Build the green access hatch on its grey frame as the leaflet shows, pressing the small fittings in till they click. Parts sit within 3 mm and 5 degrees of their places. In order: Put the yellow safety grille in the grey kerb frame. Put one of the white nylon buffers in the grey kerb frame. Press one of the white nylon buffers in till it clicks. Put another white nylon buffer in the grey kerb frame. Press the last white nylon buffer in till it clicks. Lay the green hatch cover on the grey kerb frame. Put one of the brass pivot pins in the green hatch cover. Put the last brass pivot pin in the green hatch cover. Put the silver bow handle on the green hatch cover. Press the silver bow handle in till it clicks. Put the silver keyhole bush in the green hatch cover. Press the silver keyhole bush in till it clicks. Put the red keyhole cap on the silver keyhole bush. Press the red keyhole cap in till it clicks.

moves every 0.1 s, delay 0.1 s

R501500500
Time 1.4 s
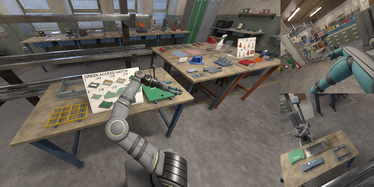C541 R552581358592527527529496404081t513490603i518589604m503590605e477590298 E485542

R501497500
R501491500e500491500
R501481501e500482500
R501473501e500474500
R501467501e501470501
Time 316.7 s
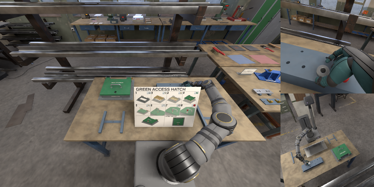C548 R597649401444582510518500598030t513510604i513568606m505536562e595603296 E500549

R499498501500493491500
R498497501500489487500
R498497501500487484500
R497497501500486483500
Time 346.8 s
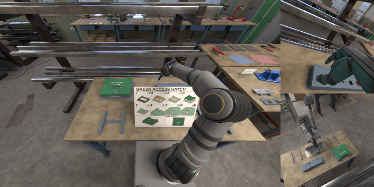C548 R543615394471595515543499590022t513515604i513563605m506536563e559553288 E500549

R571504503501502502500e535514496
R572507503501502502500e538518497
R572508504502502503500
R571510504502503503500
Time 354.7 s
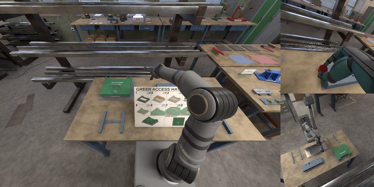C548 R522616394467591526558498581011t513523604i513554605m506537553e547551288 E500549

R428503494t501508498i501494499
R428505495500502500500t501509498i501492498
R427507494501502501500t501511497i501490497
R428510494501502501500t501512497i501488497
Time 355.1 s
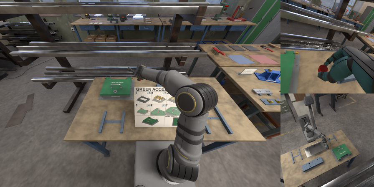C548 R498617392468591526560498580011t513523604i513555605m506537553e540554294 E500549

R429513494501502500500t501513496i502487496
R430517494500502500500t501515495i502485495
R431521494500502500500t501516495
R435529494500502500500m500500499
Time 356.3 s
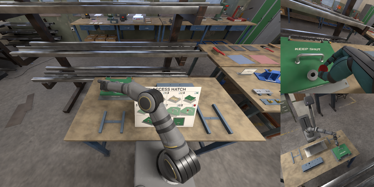C548 R450638388469591529564498577010t513524604i513554605m506537552e512577310 E500549

Rm500500501
hold
hold
R503499500
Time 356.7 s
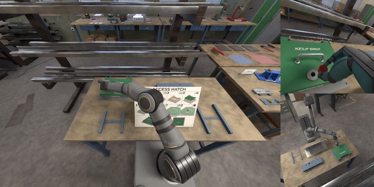C548 R450638388469590529564498577011t513522605i513554605m506537553e512577310 E500549

hold
hold
hold
hold
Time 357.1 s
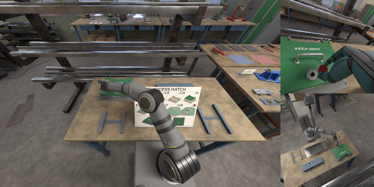C548 R450638388469591529564498577011t513522605i513554605m506537553e513577310 E500549

R499503502
R497508504
R493514508
R492518509
R492516508
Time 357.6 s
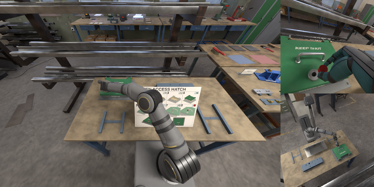C548 R449640389469591529564498577011t513522605i513554605m506537553e511579311 E500549

R494512506t500508498i501494499
R497508504
R498505503
R500504501t500507498i501493498
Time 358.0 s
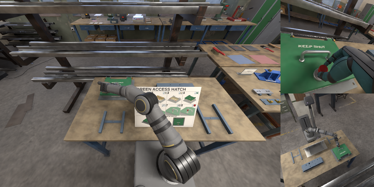C548 R447645392469591529564498577011t513523604i513555605m506537553e508585312 E500549

R500504501
R501504500
R501504500
R501504500
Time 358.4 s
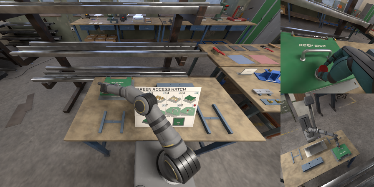C548 R446647392469591529564498577011t513523604i513555605m506537553e507586312 E500549

R501504500
R501503500
R501503500
hold
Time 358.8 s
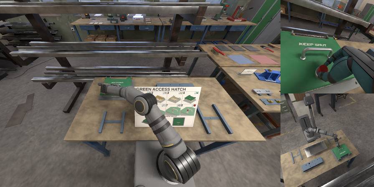C548 R446648392469590529564498577011t513523604i513555605m506537553e507586312 E500549

hold
hold
Rt501506499i501495499
Rt500502500i500498500
Rt500499500i500501500
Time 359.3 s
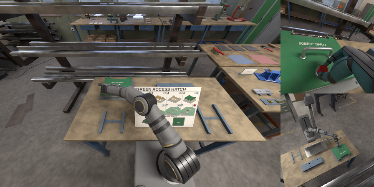C548 R446649392469590529564498577011t513523604i513555605m506537553e507586312 E500549

Rt500499500i500501500
Rt500498500i500502500
Rt500498500i500503500
Rt500496500i500504500
Ri500504500m500500501
Rm500499505
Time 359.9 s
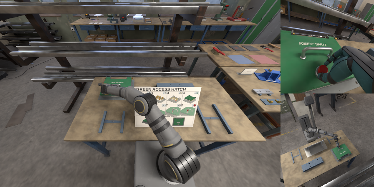C548 R446649392469591529564498577016t512520604i513558605m506537553e507586312 E500549

Rm500499506
R501499500m500499506
R501496500m499500505
R501493500
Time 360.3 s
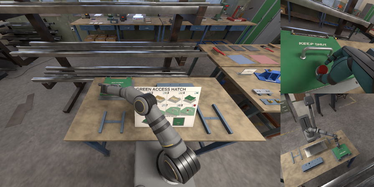C548 R446649392469591529564498577019t512517604i513561605m506536559e507586312 E500549

R501490499499500501500
R499489498497500502500
R497490495494500505500
R495493493491500507500
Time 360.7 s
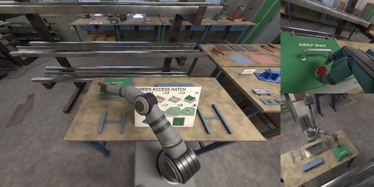C548 R446646392468591528564499577019t512517604i513561606m505536562e508585312 E500549

R494495491490500508500
R494497492489500508500
R496499494492500506500
R498503497
